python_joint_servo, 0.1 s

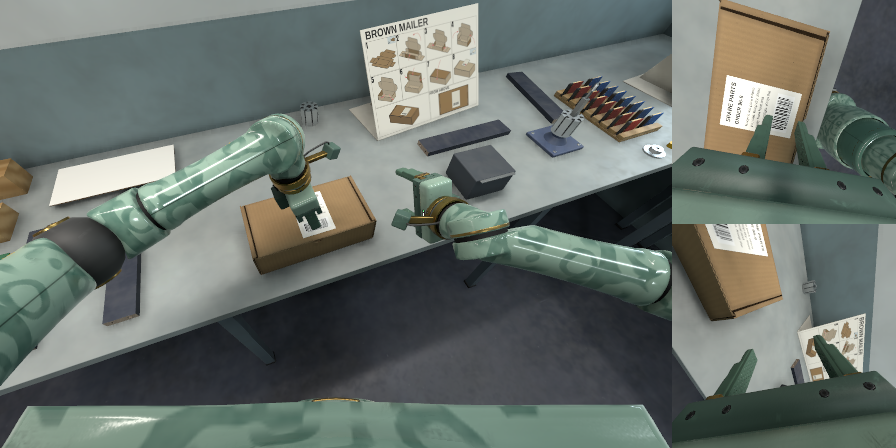R joints 49 49 -75 119 16 -59 -5, 515 -142 155, 81 31 -50, 47 17 87, 80. L joints 58 20 -63 90 91 -108 25, 486 50 115, 7 -18 -98, -93 -36 0, 32. Torso joints 378. Base. Head 0 55. Camera 126 -1 604, 57 0 -82, 0 -100 0
right.servo_j([0.851, 0.859, -1.312, 2.076, 0.272, -1.031, -0.083])
right.gripper.move(0.080)
left.servo_j([1.011, 0.341, -1.106, 1.569, 1.589, -1.883, 0.431])
left.gripper.move(0.032)
torso.move(0.378)
base.move(0.000, 0.000, 0.000)
head.move(-0.002, 0.961)

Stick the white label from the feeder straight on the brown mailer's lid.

right.servo_j([0.851, 0.858, -1.312, 2.075, 0.273, -1.031, -0.083])
left.servo_j([1.013, 0.466, -1.077, 1.738, 1.692, -1.961, 0.507])
left.gripper.move(0.048)
